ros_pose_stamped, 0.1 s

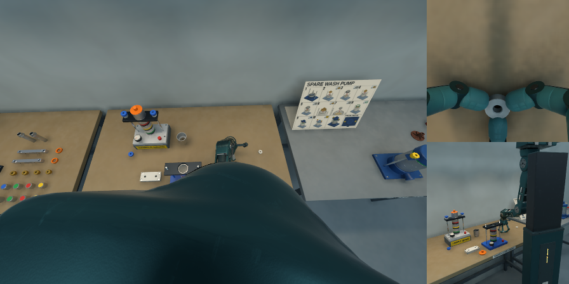R 465 45 -2, 0 0 -100, -98 19 0, 19, tips 0 -19 136, 15 9 136, -15 9 136. Base. Camera 90 18 892, 43 13 -89, 29 -96 0
pose: {position: {x: 0.4654, y: 0.0452, z: -0.0016}, orientation: {x: -0.636, y: 0.771, z: 0.000, w: 0.002}}
gripper: {position: 0.0192}
thumb: {thumb_x: 0.0000, thumb_y: -0.0189, thumb_z: 0.1359}
index: {index_x: 0.0150, index_y: 0.0087, index_z: 0.1357}
middle: {middle_x: -0.0151, middle_y: 0.0087, middle_z: 0.1358}
base: {forward: 0.0000, left: 0.0000, turn_left: 0.000}

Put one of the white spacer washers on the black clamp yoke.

pose: {position: {x: 0.4650, y: 0.0451, z: 0.0064}, orientation: {x: -0.637, y: 0.771, z: -0.001, w: 0.002}}
gripper: {position: 0.0042}
thumb: {thumb_x: 0.0000, thumb_y: -0.0168, thumb_z: 0.1348}
index: {index_x: 0.0116, index_y: 0.0070, index_z: 0.1337}
middle: {middle_x: -0.0116, middle_y: 0.0070, middle_z: 0.1338}
base: {forward: -0.0001, left: 0.0000, turn_left: 0.000}
